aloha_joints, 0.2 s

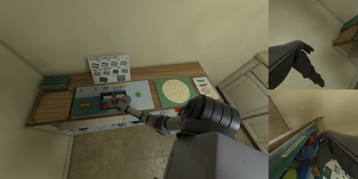R joints 3 3 83 21 -39 -62, 533 -277 96, 38 -29 -88, 72 69 9, 31, tips 14 13 124, 23 73 126, 5 45 63, -12 42 56, -28 40 51. L joints -32 7 139 153 41 -159, 386 238 296, 52 30 -80, -83 -7 -56, 96, tips 15 12 123, 26 -105 124, 5 -106 125, -16 -106 122, -40 -102 103. Torso joints 795. Base. Camera 191 -60 953, 23 -45 -86, -89 -46 0
[-0.550, 0.130, 2.419, 2.663, 0.718, -2.769, 1.00, 0.015, 0.012, 0.123, 0.026, -0.105, 0.124, 0.005, -0.106, 0.125, -0.016, -0.106, 0.122, -0.040, -0.102, 0.103, 0.051, 0.052, 1.450, 0.365, -0.679, -1.082, 0.32, 0.014, 0.013, 0.124, 0.023, 0.073, 0.126, 0.005, 0.045, 0.063, -0.012, 0.042, 0.056, -0.028, 0.040, 0.051, 0.795, 0.000, 0.000, 0.000]

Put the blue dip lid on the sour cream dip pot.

[-0.551, 0.130, 2.419, 2.663, 0.718, -2.768, 1.00, 0.015, 0.012, 0.123, 0.026, -0.105, 0.124, 0.005, -0.106, 0.125, -0.016, -0.106, 0.122, -0.040, -0.102, 0.103, 0.048, 0.050, 1.431, 0.379, -0.644, -1.089, 0.16, 0.016, 0.026, 0.123, 0.022, 0.062, 0.123, 0.005, 0.045, 0.063, -0.012, 0.042, 0.056, -0.027, 0.040, 0.051, 0.795, 0.000, 0.000, 0.000]
